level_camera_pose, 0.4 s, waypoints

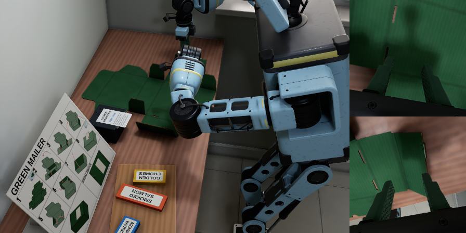R 64 1027 1582, 9 99 -5, 29 2 96, 44. L 27 1057 1284, -20 98 6, 29 0 96, 44. Base. Camera 1982, 1 67 74, 100 -2 0
R516757645509599495529502596044 L507764571480598506529500596044 B500500500

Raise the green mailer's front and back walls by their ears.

R499757631526596490529502596044 L516759562447583515528501596044
